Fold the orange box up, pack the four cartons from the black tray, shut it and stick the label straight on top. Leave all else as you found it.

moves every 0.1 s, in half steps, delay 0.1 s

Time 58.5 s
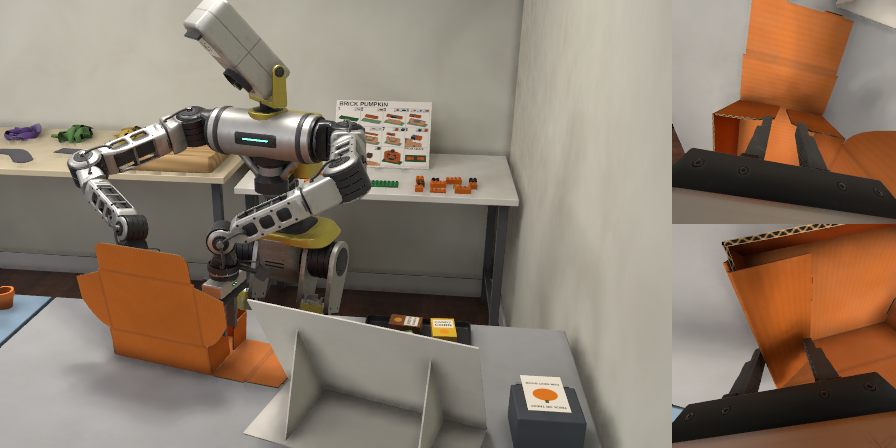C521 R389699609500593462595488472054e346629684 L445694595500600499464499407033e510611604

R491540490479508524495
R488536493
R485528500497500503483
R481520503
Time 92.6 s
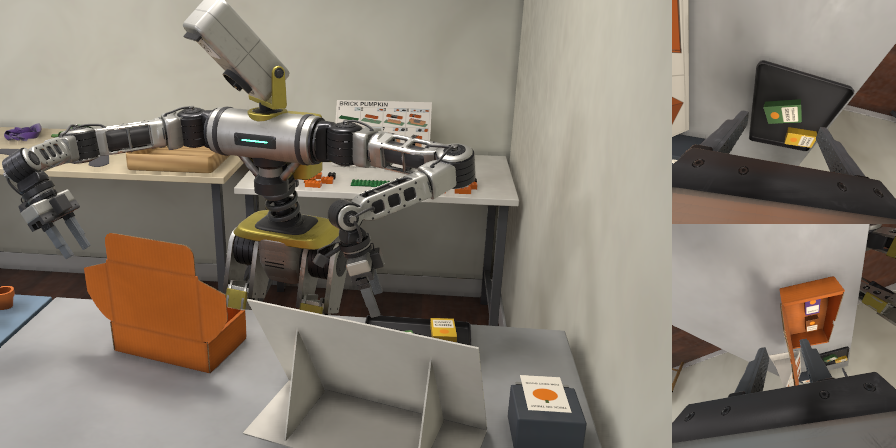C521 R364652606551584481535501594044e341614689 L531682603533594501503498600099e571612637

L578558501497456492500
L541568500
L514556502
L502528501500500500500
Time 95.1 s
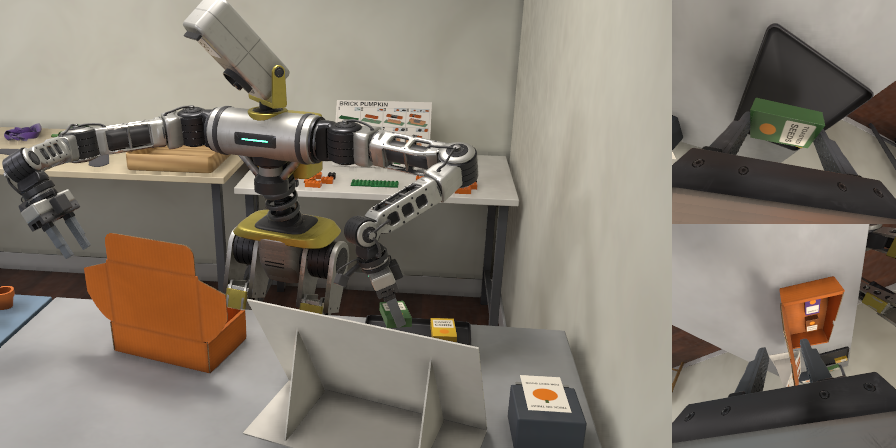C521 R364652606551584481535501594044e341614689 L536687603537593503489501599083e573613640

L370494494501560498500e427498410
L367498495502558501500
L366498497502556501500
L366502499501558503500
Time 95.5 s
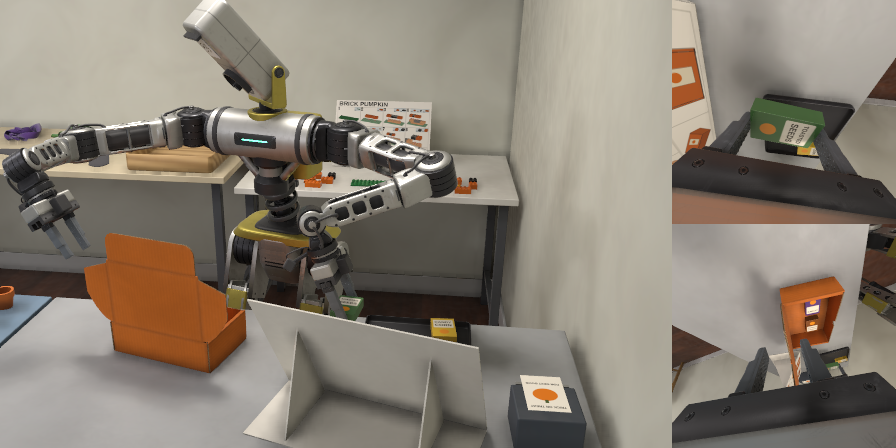C521 R364653606551584481535501594044e341614689 L508685602536593488532500595083e558613622

L366502497499558502500e395506440
L367500495499556502500e387500449
L366500497500558500500e389496459
L366500499500558500500
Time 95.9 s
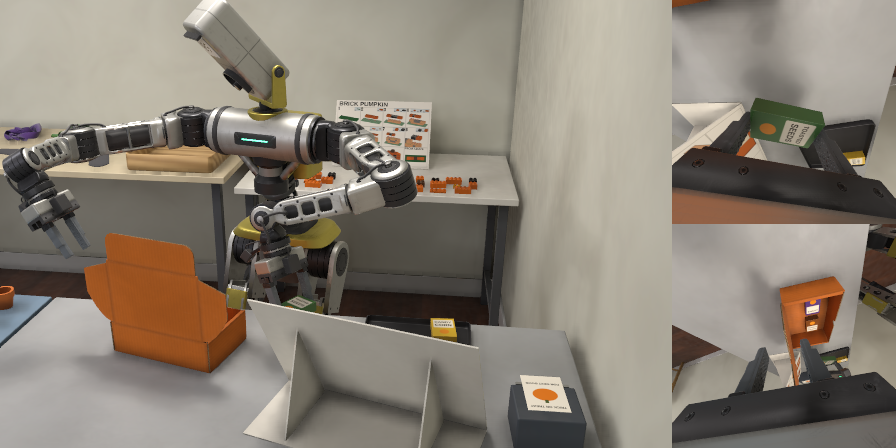C521 R364653606551584481535501594044e341614689 L478686602527593474569500572083e535614609

L366498499499558502500
L366500499501556503500
L364500498501556503500e400500499
L364500498499558502500e402498506
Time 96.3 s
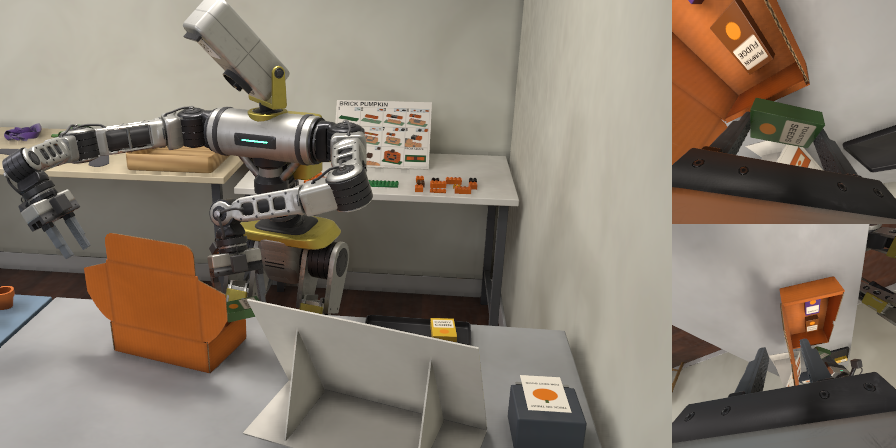C521 R364652606551584481535501594044e341614689 L449686602514593466593499536083e511615605

L366498499499558502500e410498512
L365500501499558502500e410502518
L367500500499558502500e419504522
L374500500500556500500e421506527
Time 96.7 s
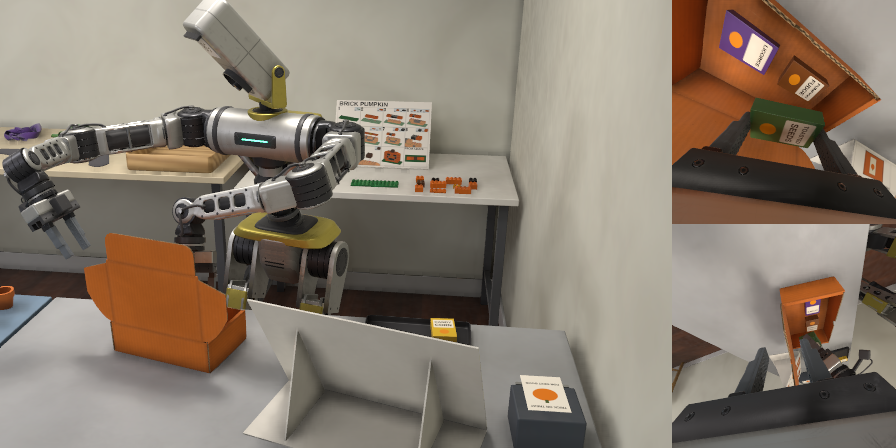C521 R364653606551584481535501594044e341614689 L419686603498593463600499493083e490615607

L395502501499544502500e439510526
L422508499499532502500e456512522
L460506498501516503500
L488502497
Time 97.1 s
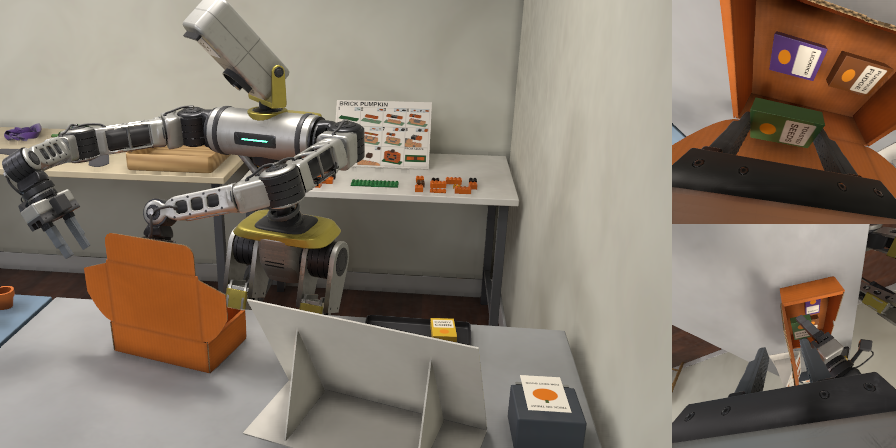C521 R364652606551584480535501594044e341614689 L399687604487593465593499464083e476617613

L502500496500500500500
L503500497
L501504498500500500500
L501530498
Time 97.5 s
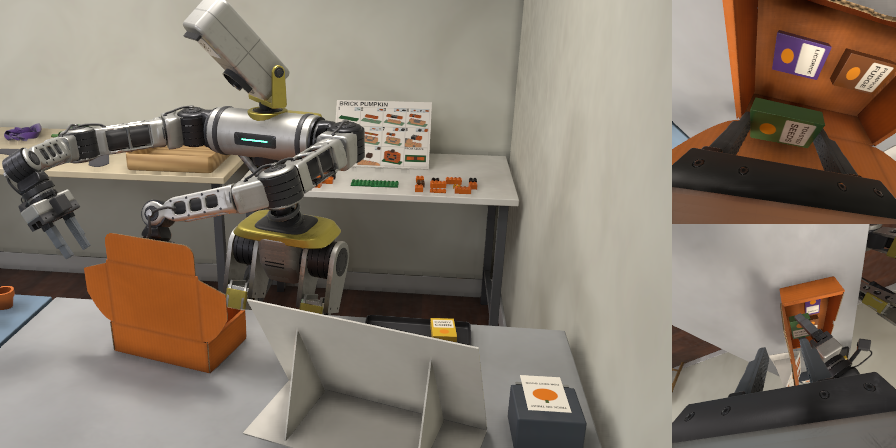C521 R364652606551584481535501594044e341614689 L398687603487593465593500463083e475617614

L503560499
L503574499
L501572498
L501560498e488530512
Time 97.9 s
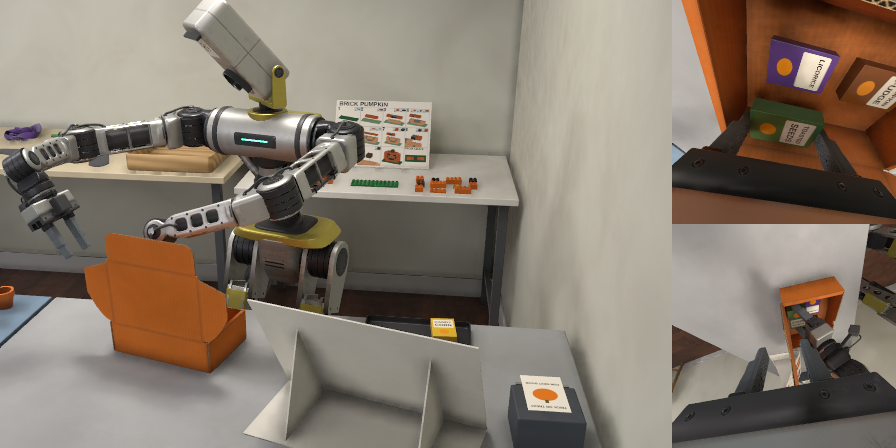C521 R364652606551584481535501594044e341614689 L399702603487593465593500464083e474626616

L500546500
L500528500
L502514501500500500510
hold
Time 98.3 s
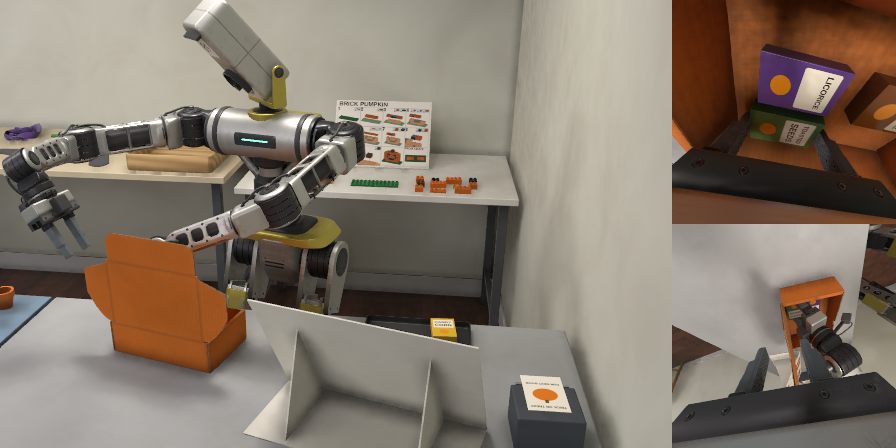C521 R364653606551584481535501594044e341614689 L399708603486593465593500464083e472629617

hold
L500500500
L500494500
L500458500
L504420500
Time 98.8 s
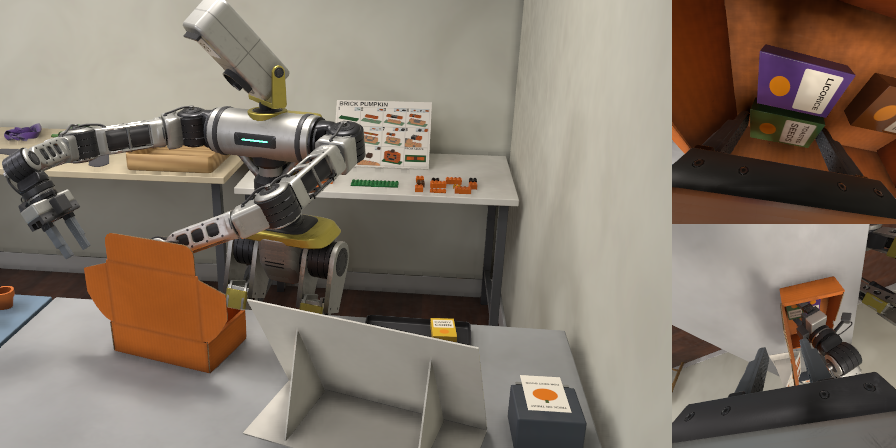C521 R364652606551584481535501594044e341614689 L399708603487593465593500464093e472629617

L528402501500492500500e532438470
L559406505503482499500e552434466
L595436508506470501500e577454463
L622474511508460501500e590476467
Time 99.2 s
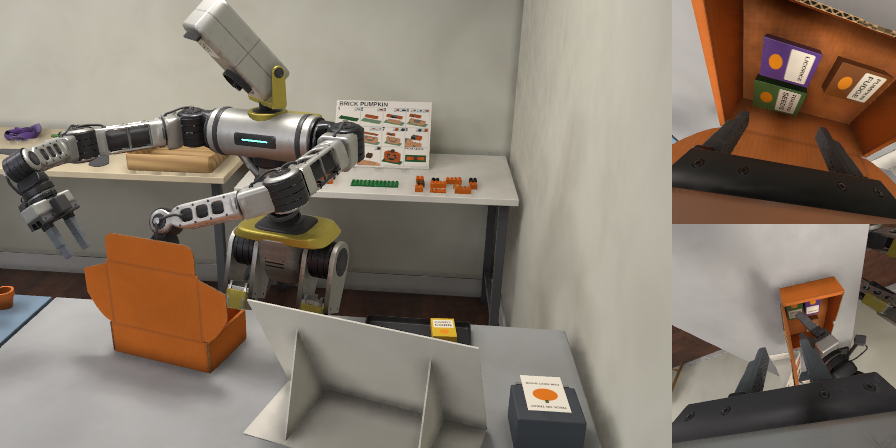C521 R364653606551584481535501594044e341614689 L405689603488593465595500469093e479617611

L632494511509456499500
L634500512509456499503
L635502514509454499500
L637504515509454499500e610498497
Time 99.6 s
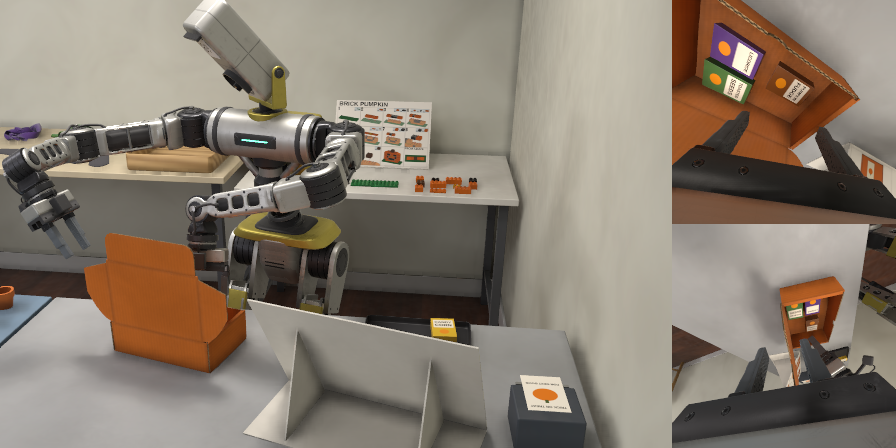C521 R364652606551584481535501594044e341614689 L436685606499595469600503503096e507614605

L635504514507456499500e611496506
L635502514507456499500e615498516
L635504514509456499500e623500529
L635504514509456499500e622498541
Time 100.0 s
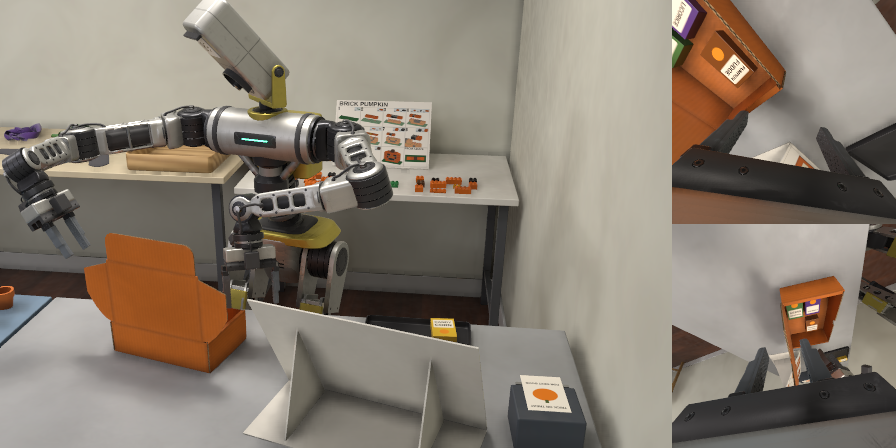C521 R364652606551584480535501594044e341614689 L465685609507597475593502536096e532614608

L633502514508456501500e628494557
L633502515507456503503
L633502515505456504500
L633500515505456504500
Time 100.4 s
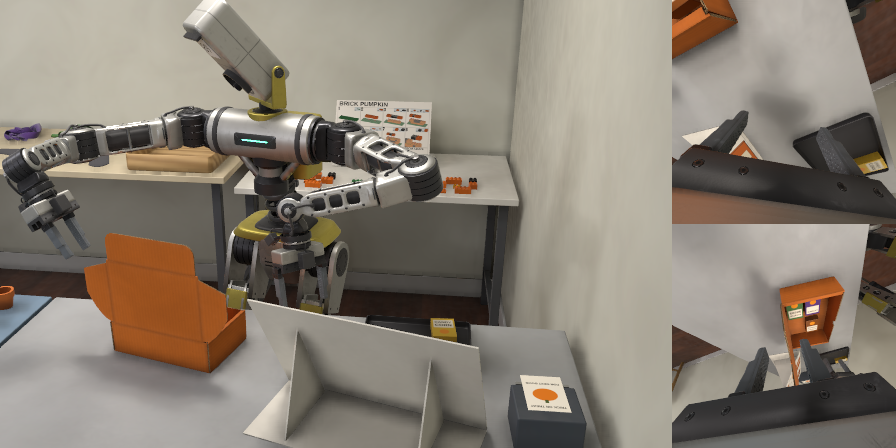C521 R364653606551584481535500594044e341614689 L490686611511598483580501560097e553613618

L631500515505456504500
L629500514505456504500
L629500514504456506500
L629500514504458506500
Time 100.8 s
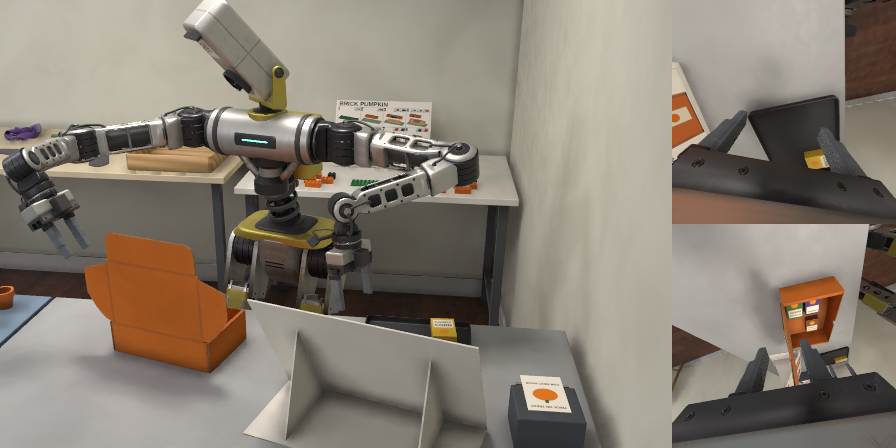C521 R364652606551584481535501594044e341614689 L518685614512599490555502583099e576612645

L632500513505458504500e528500627
L629502514505456504500e517506614
L623512513504456506500
L610524512502458505503
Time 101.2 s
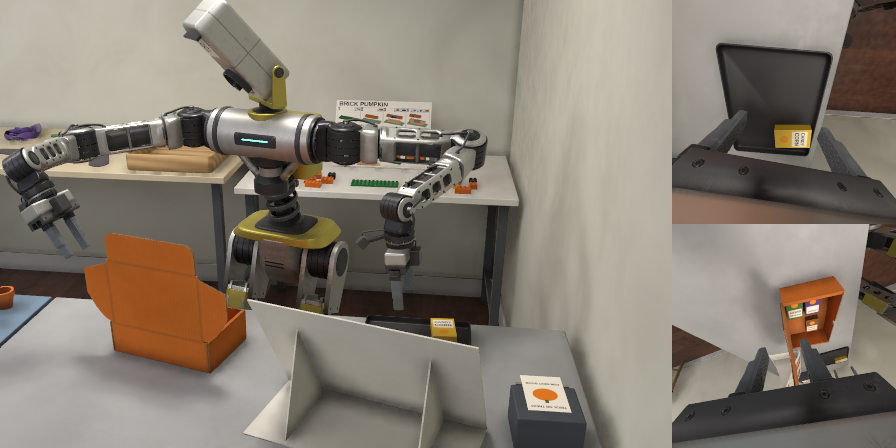C521 R364652606551584481535501594044e341614689 L547686617509600496526501597099e584612674

L576544506501474503500
L538556503
L514540502
L504514500501500498500
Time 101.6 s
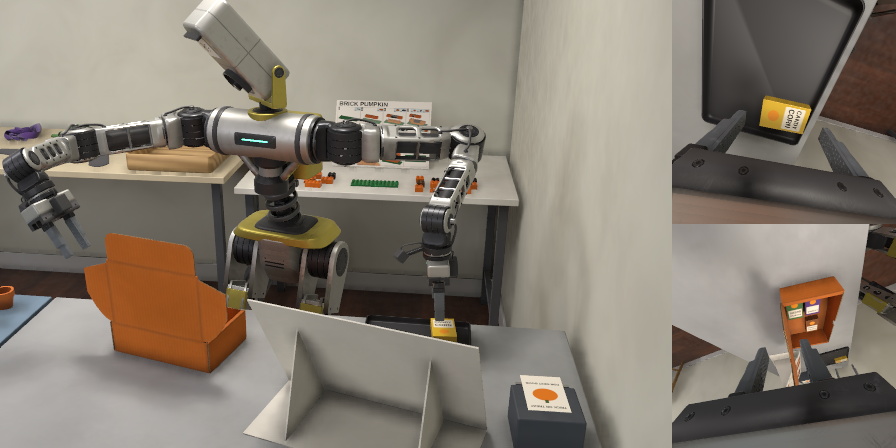C521 R364652606551584481535501594044e341614689 L564694618506600500506500600102e584612681

hold
L498498499
hold
hold
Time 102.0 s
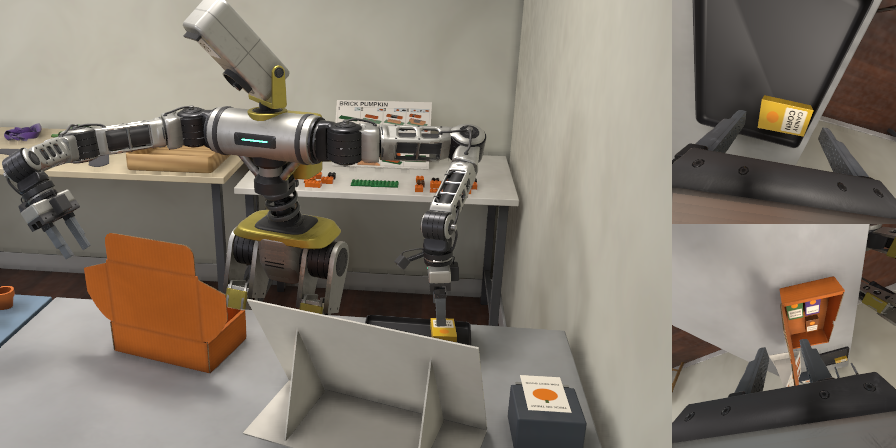C521 R364652606551584481535501594044e341614689 L564696618507600500506500600102e584612679

L499522502
L497542503e499508487
L497546501499498502500
L497538501
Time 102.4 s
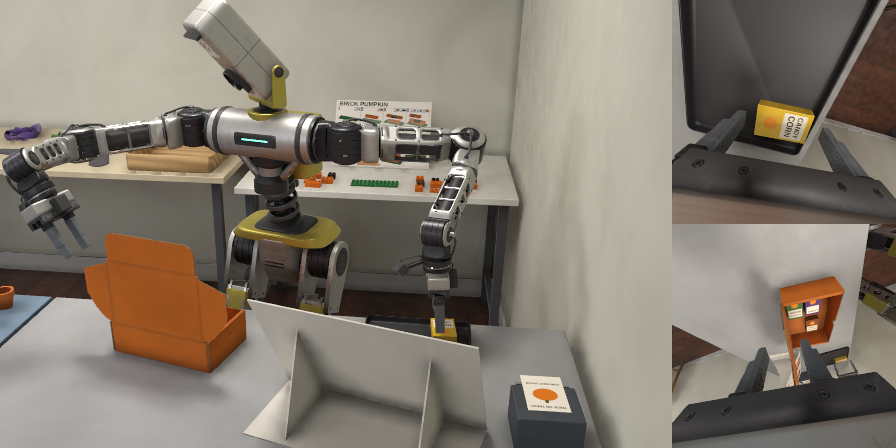C521 R364652606551584481535501594044e341614689 L564702619507600500506500600102e584612678

L499526502
L500514500500500500460
L500506500500500500460
L499502502500500500460
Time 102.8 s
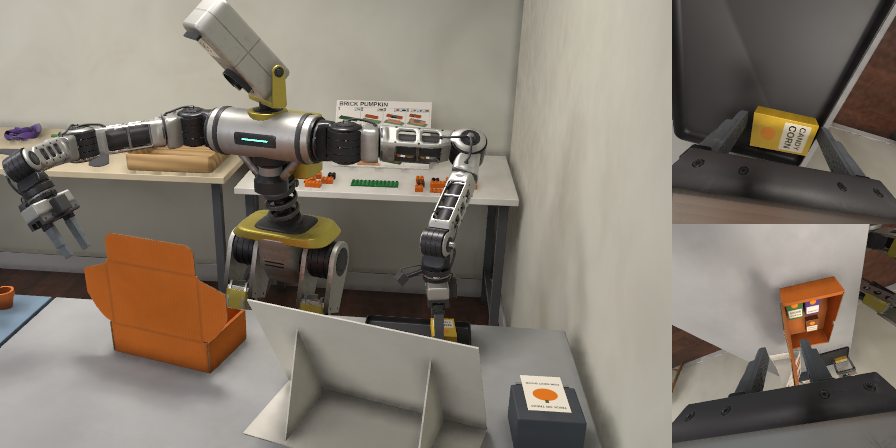C521 R364652606551584481535501594044e341614689 L564707619506600500505500600084e584613675

L500502500500500500490
L500494500500500500490
L500460500500500500490
L494424499500502500500
L469406496500512500500e501496529
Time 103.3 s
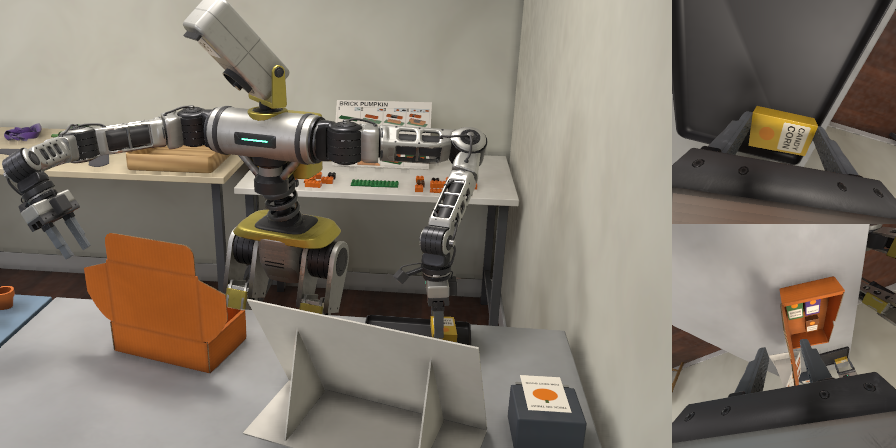C521 R364653606551584481535501594044e341614689 L563703619506600500505500600084e584612677

L437412490500524500500e500500500
L405444483501536498500e500504459
L383476478501546498500
L374494479500550500500
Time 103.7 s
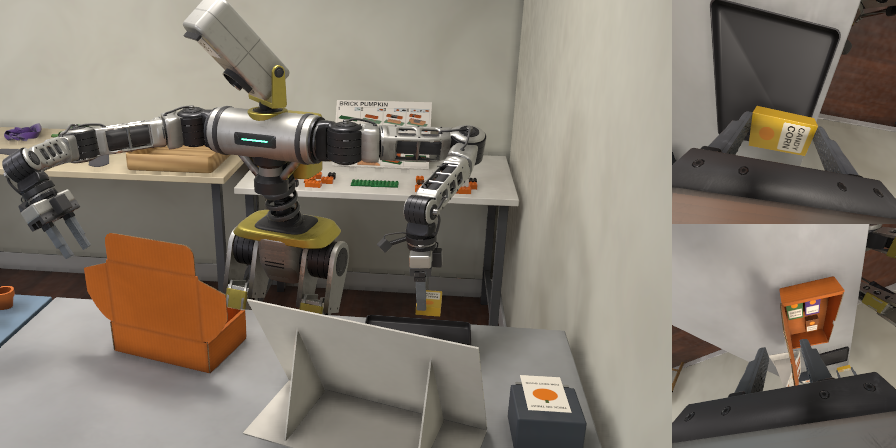C521 R364652606551584481535501594044e341614689 L551686617507600498521500598084e584612677

L372498480499552502500
L372500480499550502500
L372500478500550500500
L374500479500550500500
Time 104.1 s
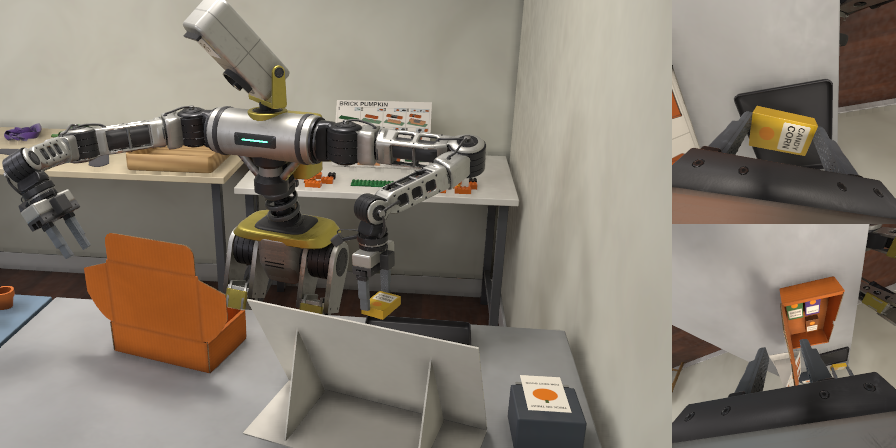C521 R364652606551584481535501594044e341614689 L523685612506600496556500583084e579612652

L374498479499548502500e420496381
L373498481499548502500
L372498478500550500500
L372500480500550500500
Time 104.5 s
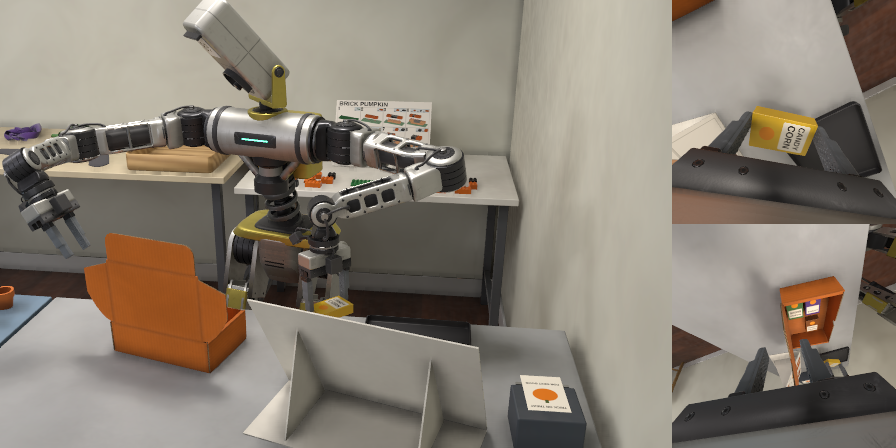C521 R364652606551584480535501594044e341614689 L496685608504600494583500556084e562612625

L372498480499550502500e385498429
L373498481499550502500e387494443
L374498479499550502500
L374498479500548500500
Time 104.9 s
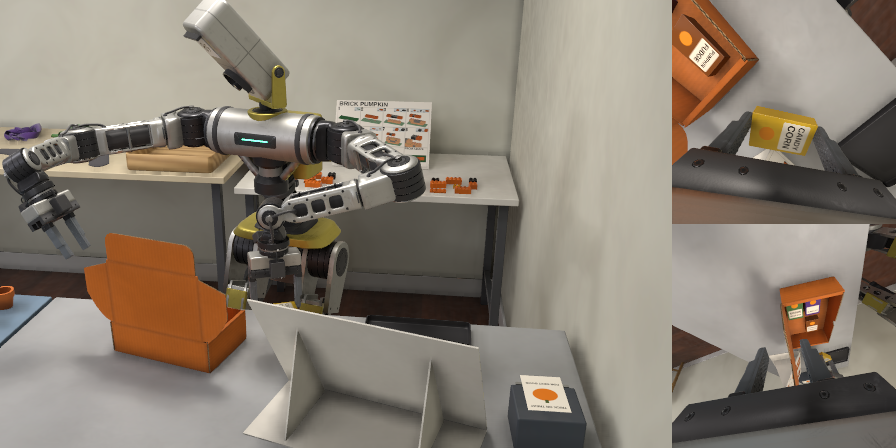C521 R364653606551584481535501594044e341614689 L468685604502600493598500522084e536612609

L373498481500548500500
L375500481499550502500
L384500481499548502500e396508499
L405504483499538502500e411506505
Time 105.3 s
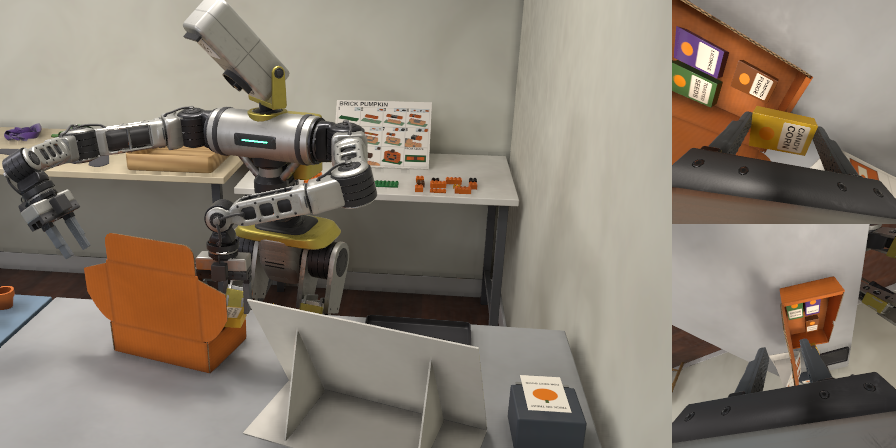C521 R364652606551584481535501594044e341614689 L440685600499600493599500484084e511614604

L428508486499528502500e433508508
L460506492e463508506
L488502497e488502502
L501500498498500499500
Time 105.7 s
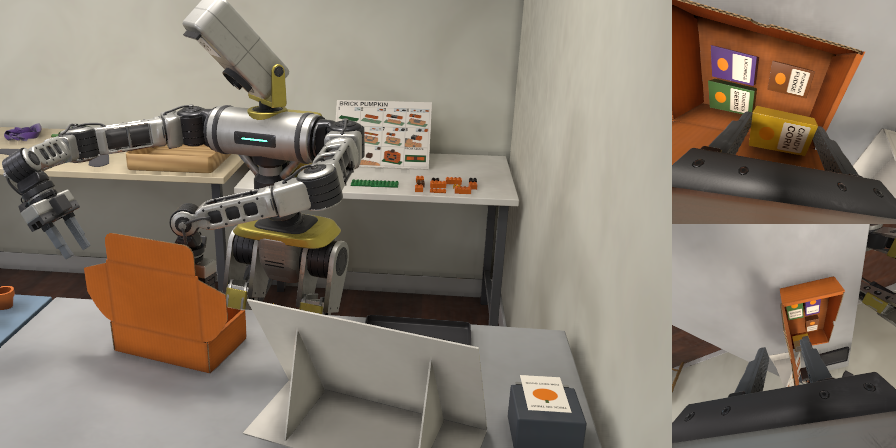C521 R364653606551584481535501594044e341614689 L424686598497600494593500464084e496615606

hold
L501500498500500500500
hold
L502504501
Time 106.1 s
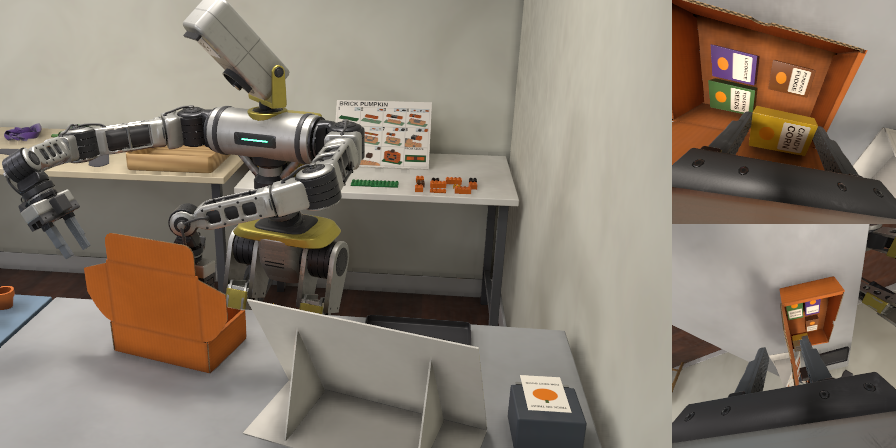C521 R364652606551584481535501594044e341614689 L424686597497600493593500463084e495615606

L502528501
L502556501
L500570500
L500568500
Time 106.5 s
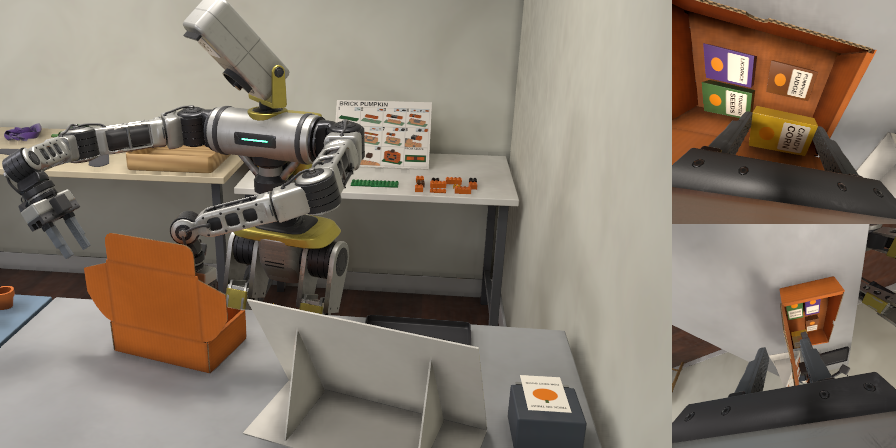C521 R364652606551584481535501594044e341614689 L424693597498600493593500464084e495618606

L500556500
L500542500
L500526500
L500514500500500500510
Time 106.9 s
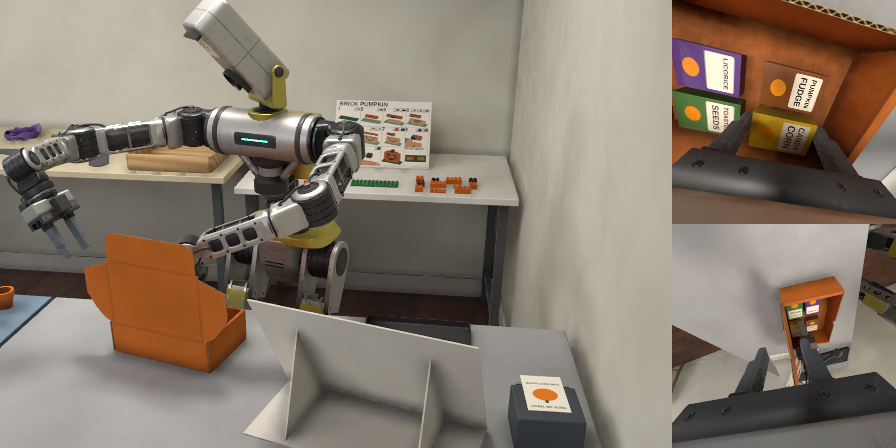C521 R364652606551584481535501594044e341614689 L424705597497600493593500464084e493626608

L500504500500500500509
hold
hold
L500494500e501490498
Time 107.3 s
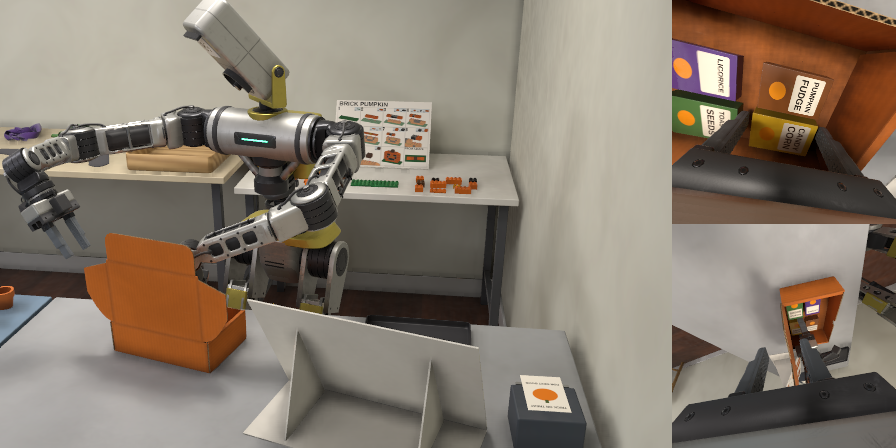C521 R364652606551584481535501594044e341614689 L424707597497600493593500463093e493627608

L500462500e509472493
L503426499e514456488
L515402496499506502500e532444486
L534396493499516506496e561442485
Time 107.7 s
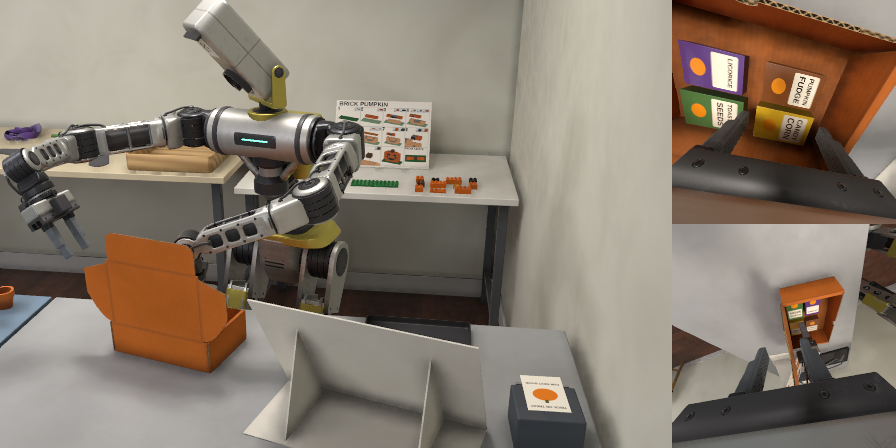C521 R364653606551584481535501594044e341614689 L425696597497600493593500463093e496618606

L560406487497536512500
L580422482493556517483
L591434480492566518500
L594440479493566521484
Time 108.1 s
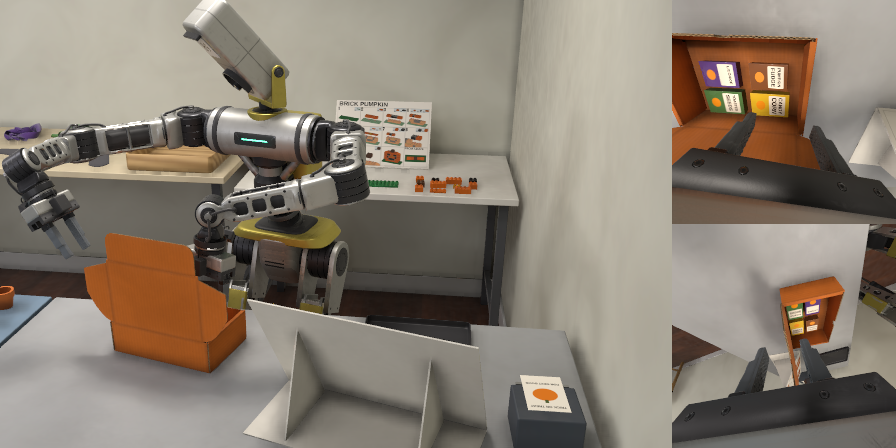C521 R364653606551584481535501594044e341614689 L439677594484598492576507436073e522610605

L580442471492568523500
L559442460492572523487
Re500502500 L529448453490574524500e546498520
L506456450489574526500
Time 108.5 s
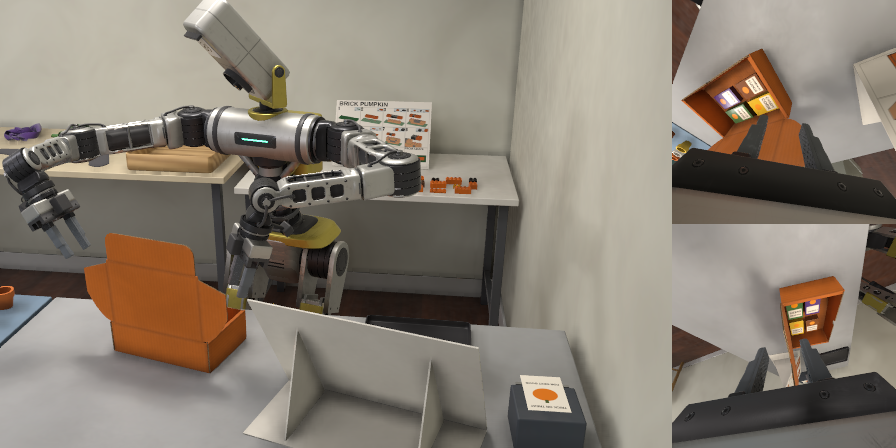C521 R364652606551584481535501594044e341614689 L454664587465594500532512406044e541609611

L492460449489572526500
L485464448490570524500
L483468454491560520500
L486474466493546517500
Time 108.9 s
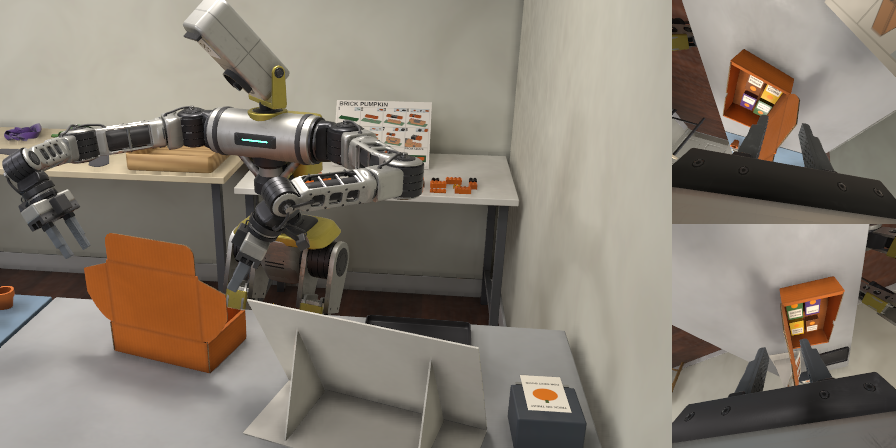C521 R364652606551584481535501594044e341614689 L452656577453587513484507401044e538611610

L493486482495524511500
L498496495498508504500
hold
hold
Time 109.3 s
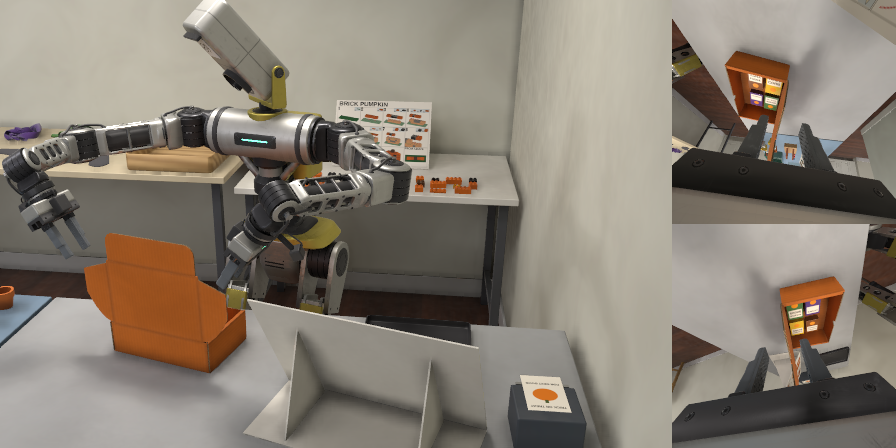C521 R364652606551584481535501594044e341614689 L451652573449583522463502407044e532612608

R524532495500504500500 L479532508496500500500
R546562489502506501496 L457562519494500499496e485516496
R554570486 L447572521
R548558486500506500482 L453558519497494501482
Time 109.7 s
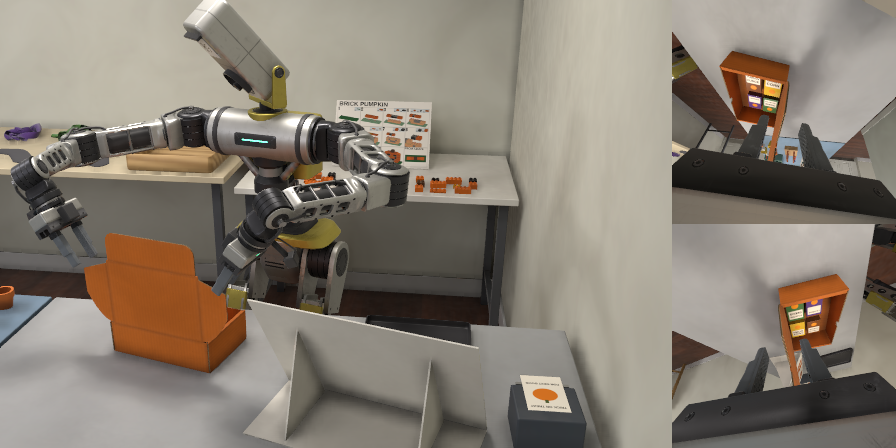C521 R369659605550584480537500593040e341617688 L446659575450584520463500407040e531614608

R533536494498528499500e491510520 L473536517500472500500
R515512506498552499485e476492546 L494512515500448500486
R508498512500564500500 L503498514499436502500
R509498510500568500500 L501498513499432502497
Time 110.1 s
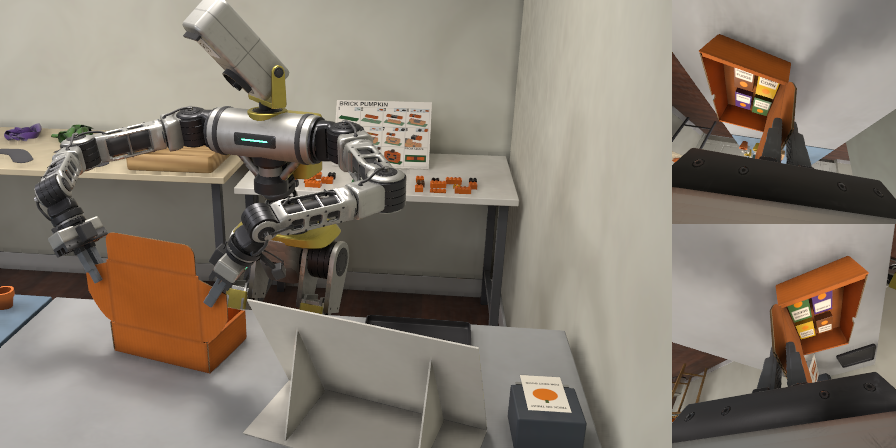C521 R376668604543584467560500580005e339619694 L440668579447584506488499401006e535616609

R509498508500568500500 L497498512499430502500
R512498507500570500500 L496498515502430501505
R513498506498570499500e498504504 L494498515502430501500e492512499
R514498504499570497500e506528492 L492500514502430501500e476538494
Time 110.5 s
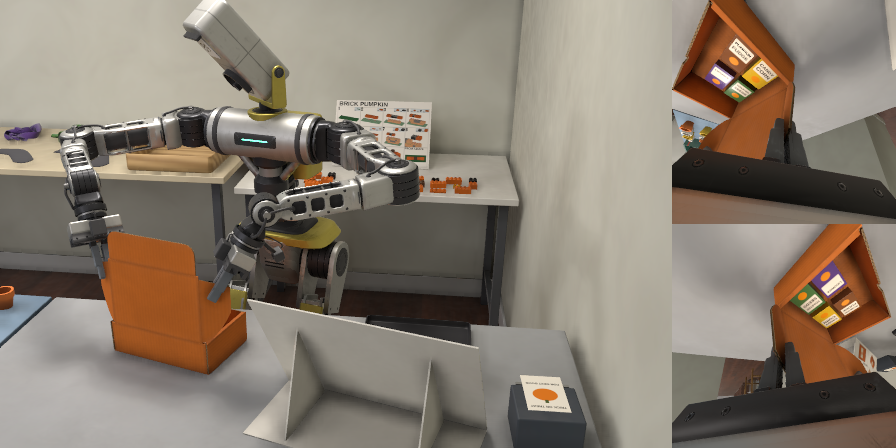C521 R379667606521584450592501540006e337617699 L440667582450584478539499408006e537614609

R517500501501578498500e519554471 L488502512502422501500e453556488
R520500500500590500500e533554442 L486502512500410500500e422548484
R519500497500594500500 L485500511500408500500e401528482
R516500494498588499500 L483500508500414500500e395514486
